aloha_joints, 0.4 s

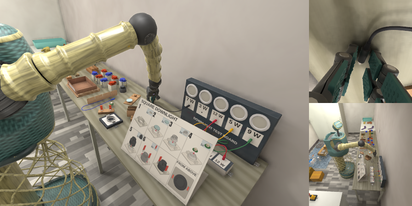R joints 112 8 29 88 -19 -19 129, 828 39 27, 13 40 -91, -95 31 1, 20. Torso joints 680. Base. Camera 203 -853 685, 51 68 -53, 81 -58 4
[1.958, 0.133, 0.503, 1.531, -0.339, -0.340, 2.247, 0.18, 0.680, 0.000, 0.000, 0.000]

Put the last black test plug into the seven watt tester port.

[1.960, 0.135, 0.502, 1.537, -0.339, -0.337, 2.246, 0.00, 0.680, 0.000, 0.000, 0.000]
